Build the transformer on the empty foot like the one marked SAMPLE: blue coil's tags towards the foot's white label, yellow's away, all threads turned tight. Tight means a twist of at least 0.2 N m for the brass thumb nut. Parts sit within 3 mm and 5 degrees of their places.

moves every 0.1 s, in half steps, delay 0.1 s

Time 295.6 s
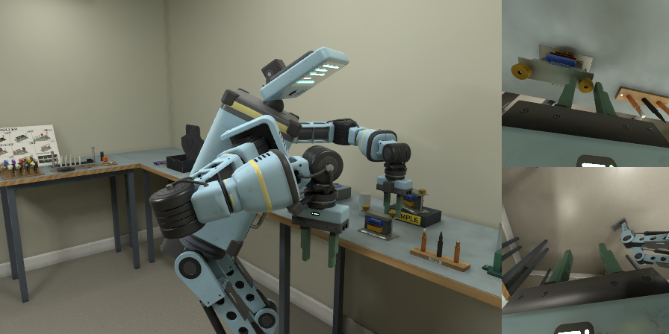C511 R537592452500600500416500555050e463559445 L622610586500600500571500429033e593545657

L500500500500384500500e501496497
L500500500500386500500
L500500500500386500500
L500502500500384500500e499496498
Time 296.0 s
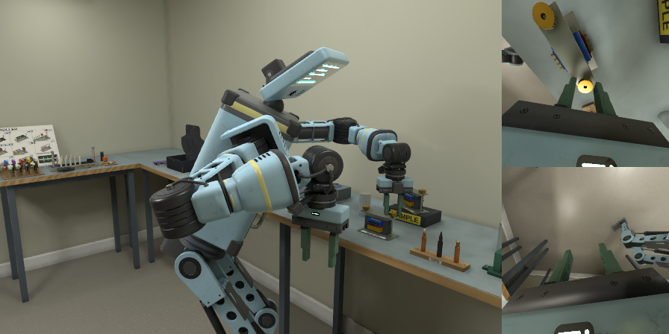C511 R537592452500600500416500555050e463559445 L622610586501600500600499508033e593544657

L500500500500384500500
L500498500500384500500
L498504501501384502500e500500500
L500500500500386500500
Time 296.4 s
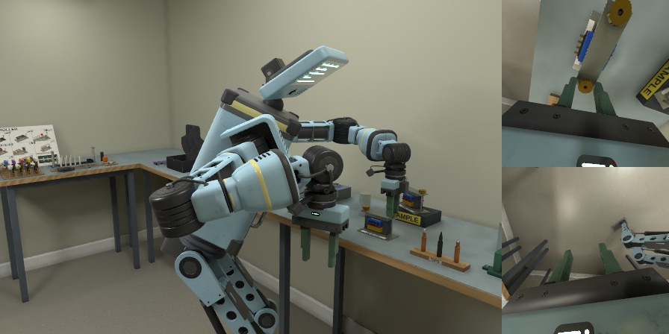C511 R537592452500600500416500555050e463559445 L622610586500600500549500587033e592544657

L500498500500386500500e500494500
L500500500500384500500
L502500499500384500500
L500502500500384500500e500496500
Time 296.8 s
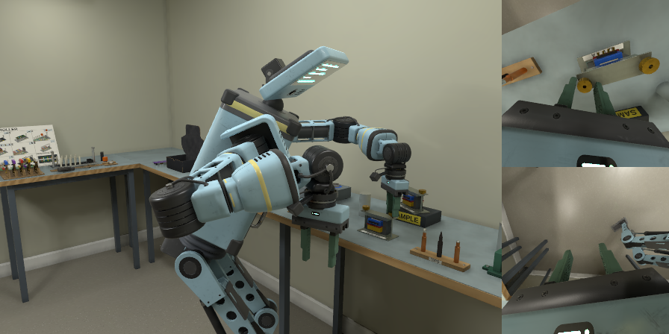C511 R537592452500600500416500555050e463559445 L622610586500600500476500597033e592543656

L500500500500384500500
L500498500500386500500
L500500500500386500500e500494500
L500500500502392499500
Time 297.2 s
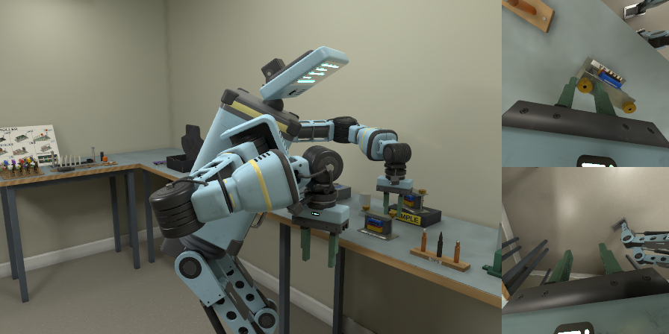C511 R537592452500600500416500555050e463559445 L622610586500600500411500545033e592543656

L500500500502432499500
L500500500500476500500
hold
hold
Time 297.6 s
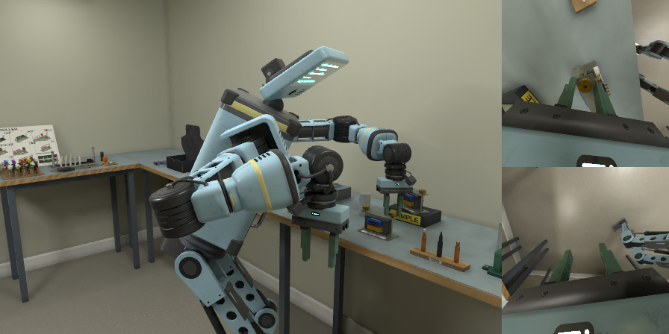C511 R537592452500600500416500555050e463559445 L622610586500600500400500495033e593542656

L500500500500528500467
L500500500500558500500
L500500500500586500500e500500500
L500500500500604500500
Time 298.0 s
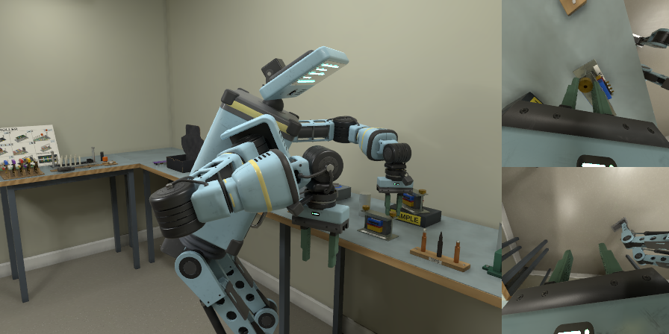C511 R537592452500600500416500555050e463559445 L622610586500600500403500524024e593543656

L500500500500612500500
L498500501500614500500e499498503
L498500501500614500500
L498500501500614500500
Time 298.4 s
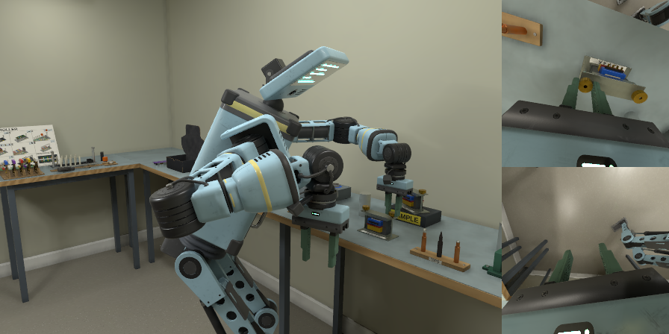C511 R537592452500600500416500555050e463559445 L622610586500600500443500582024e593543656

L498500501500614500500e499502503
L498500501501614502500
L498500501501614502500
L498500501500614500500e501500502
